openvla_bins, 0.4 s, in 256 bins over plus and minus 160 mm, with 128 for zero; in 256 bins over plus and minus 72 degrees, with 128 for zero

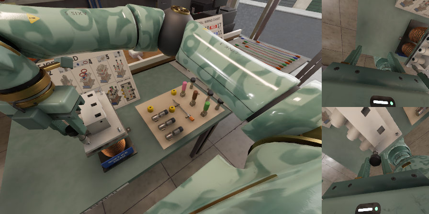R -214 55 300, 0 64 77, 100 -3 3, 30. L -440 89 251, -1 63 77, 83 -42 36, 75. Base. Camera 519, 0 -65 -76

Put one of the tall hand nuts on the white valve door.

127 127 129 128 128 128 0 128 128 128 128 128 128 173 128 128 128
